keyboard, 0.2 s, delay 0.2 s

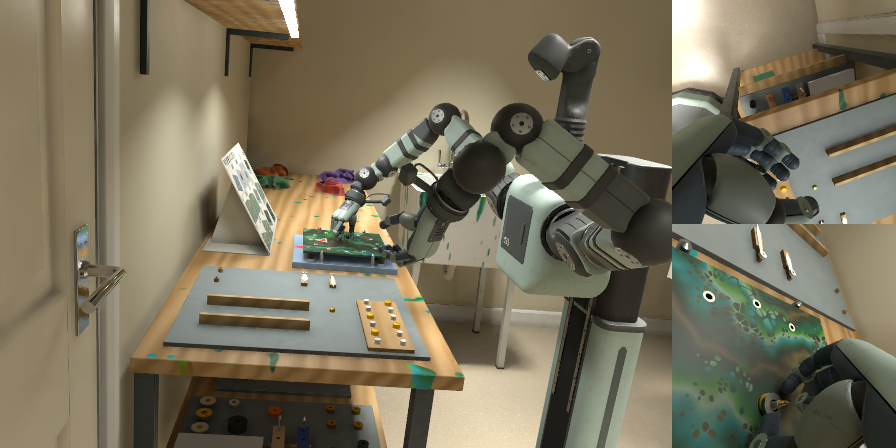R 63 449 1612, -1 100 0, -64 0 -77, 13, tips 15 21 90, 14 57 92, 6 37 62, -8 34 56. L 101 232 873, -61 24 76, -15 -97 19, 25, tips 12 -21 105, 18 -58 106, 4 -58 106, -10 -58 102. Base. Camera 500, 2 24 97, 100 -9 0

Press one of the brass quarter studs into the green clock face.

R> d1 f1 s1 q20 x3 thumb 0 3 0 index 1 -3 0
